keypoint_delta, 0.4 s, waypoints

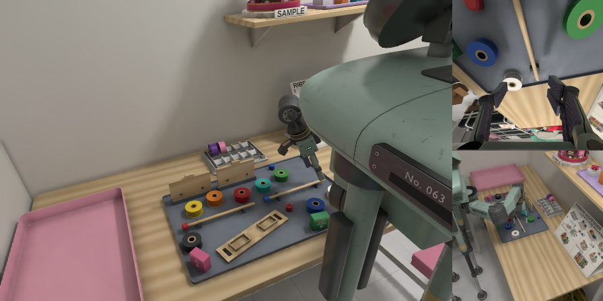R 258 574 814, 39 92 5, -11 0 99, 75. Base. Camera 668, -4 51 86, 100 7 0

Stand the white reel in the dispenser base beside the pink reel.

R527531463538477497546477497 B500500500
